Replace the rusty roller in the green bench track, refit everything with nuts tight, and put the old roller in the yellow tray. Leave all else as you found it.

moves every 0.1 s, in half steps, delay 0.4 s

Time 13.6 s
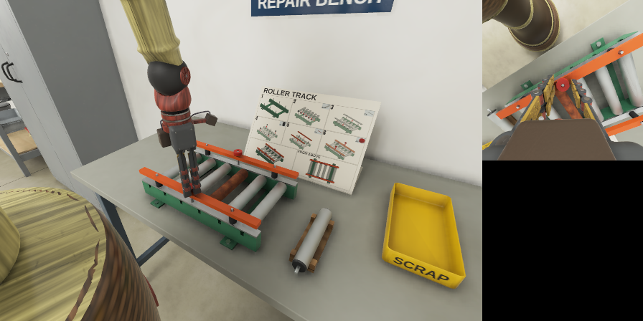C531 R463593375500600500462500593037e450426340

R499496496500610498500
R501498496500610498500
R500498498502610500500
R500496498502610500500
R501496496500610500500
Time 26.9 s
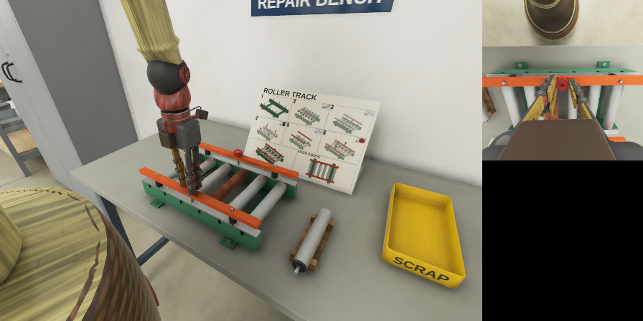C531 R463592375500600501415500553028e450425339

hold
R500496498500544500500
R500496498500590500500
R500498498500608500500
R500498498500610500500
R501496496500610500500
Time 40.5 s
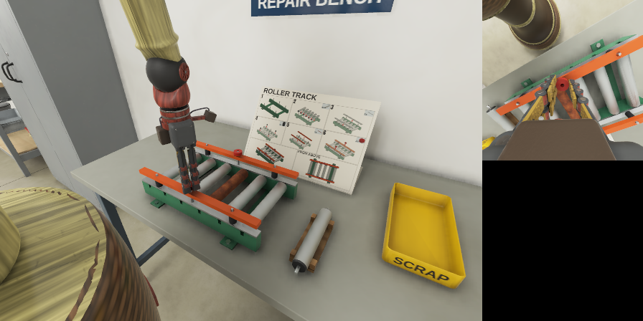C531 R463591375500600500442500581027e449425338

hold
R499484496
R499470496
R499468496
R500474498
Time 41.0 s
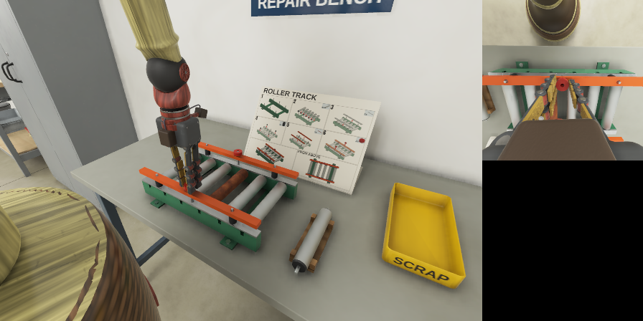C531 R463591375500600500415500553027e449425338

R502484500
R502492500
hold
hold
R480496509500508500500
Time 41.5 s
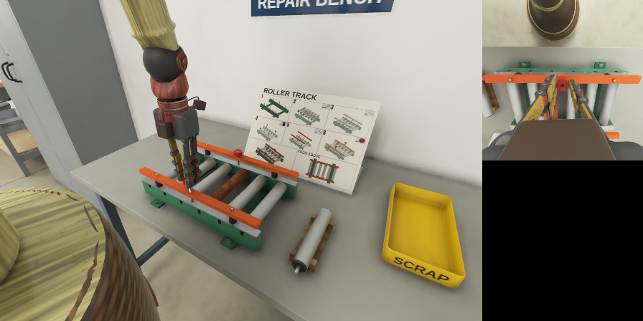C531 R463585375500600500415500553028e448421335

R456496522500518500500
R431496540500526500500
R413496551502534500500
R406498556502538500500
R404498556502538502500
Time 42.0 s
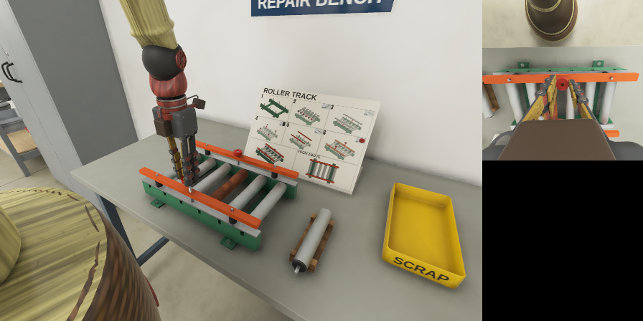C531 R461585377500600500417500556027e447421335

R406496558502538502500
R406496556502540502500
R404496556502540502500
R404498556502538502500
R406506556502538502500
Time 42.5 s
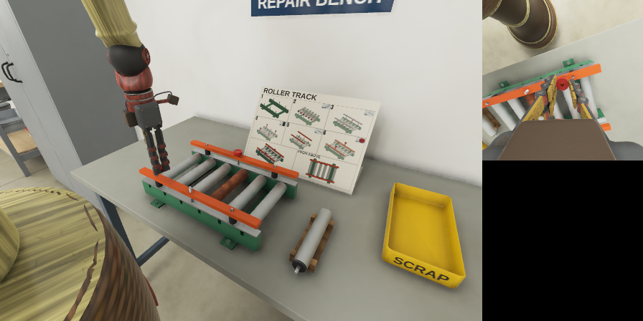C531 R437585392501600500440501580027e434423342

R413522551502536502500
R436552537502528502500
R460582522502516502500
R485598508502508502500
R498596502
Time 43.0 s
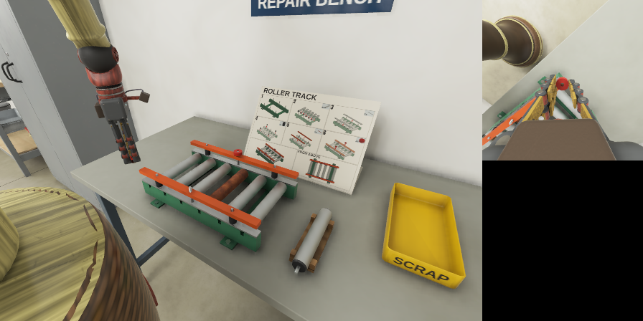C531 R412587408501600500472501596027e419429350

R503578496
R503558494
R501534496
R501520496
R500508498
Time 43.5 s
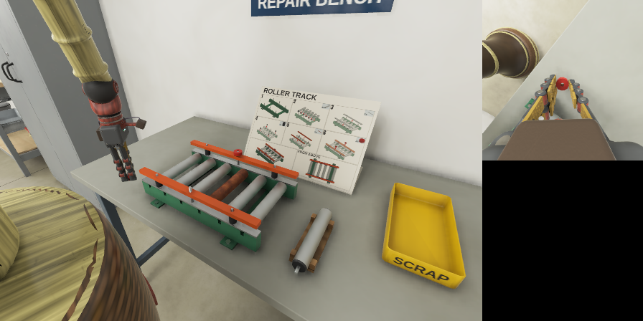C531 R405610413501600499483501598027e412446363

hold
hold
R500498498
hold
hold
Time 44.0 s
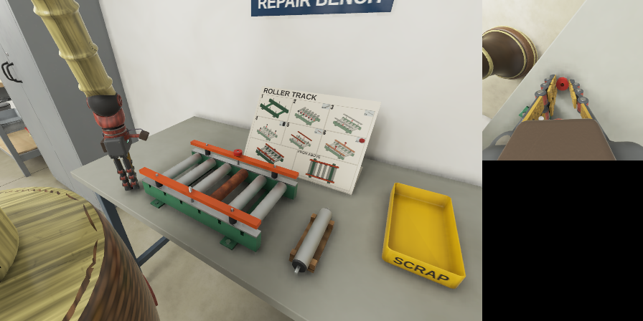C531 R405616413501600500482500598027e412453366

hold
R501496496
hold
hold
hold
hold
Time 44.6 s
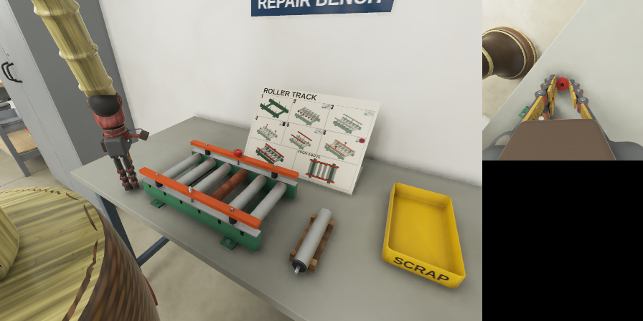C531 R405616413501600500482500598027e412453366

R500496498500500500517
hold
hold
hold
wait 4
R501488496
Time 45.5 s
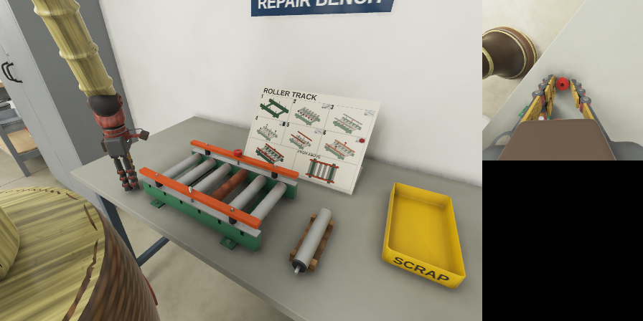C531 R405616413501600500482500598042e412453366

R501472496
R501446496
R500418498
R503400494
R511396492500504500500
R530410478500512500492
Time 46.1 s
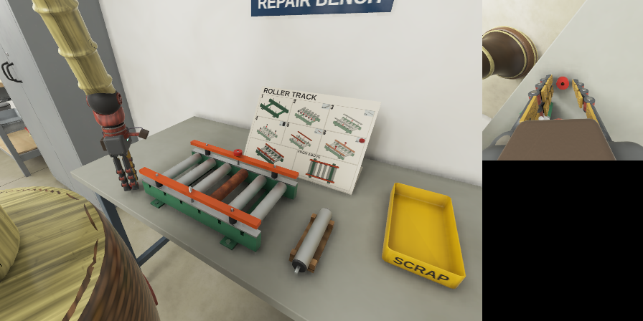C531 R405614413501600500482500598044e412451365

R554436464498522500500
R574464453498528502500
R585484446498532500500
R590496443498534500500
R588498443500534500500
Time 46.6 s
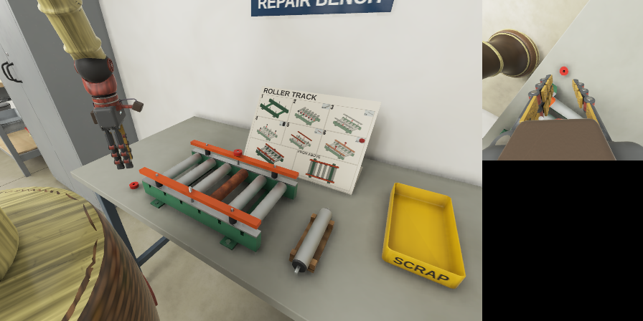C531 R409589409500600501488499599044e418430351

R588496443500534498500
R588496441498534498500
R590498441498534498500
R590498441500534498500
R587500445500534498500
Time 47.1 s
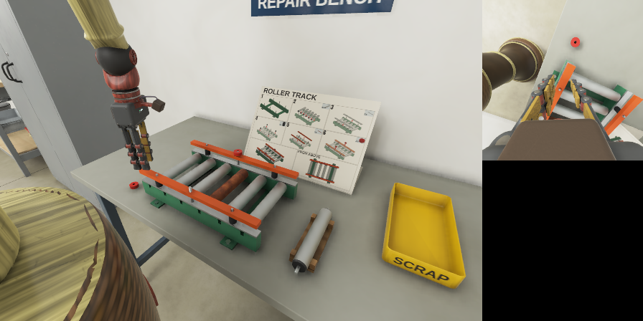C531 R430587397499600501515499599036e429426346

R583502448498532498500
R565514457498526498500
R541536470498516498500
R519546485498508498500
R505540495
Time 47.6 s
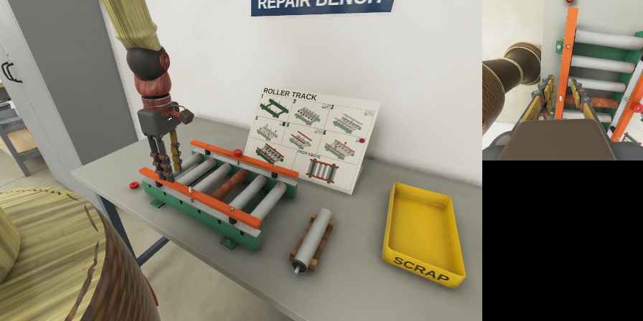C531 R453587382499600501545499589036e443422338

R500522498
R501506496
R501498494
hold
R501498496500500500480
